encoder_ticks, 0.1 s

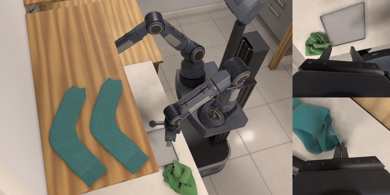R joints -12 45 -29 83 8 47 39, 567 -258 22, 11 8 -99, -79 -59 -14, 2. L joints -63 17 -74 111 -4 61 -28, 376 265 153, 0 0 -100, -35 -94 0, 60. Torso joints 463. Base. Camera 724 866 1466, -20 -54 -82, -95 30 3
1914,2562,1719,2992,2139,2580,2492,2,1326,2244,1203,3310,2007,2742,1728,60,463,0,0,2048

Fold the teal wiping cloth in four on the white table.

1894,2548,1707,2980,2127,2617,2508,0,1326,2243,1202,3310,2006,2742,1728,60,463,0,0,2048
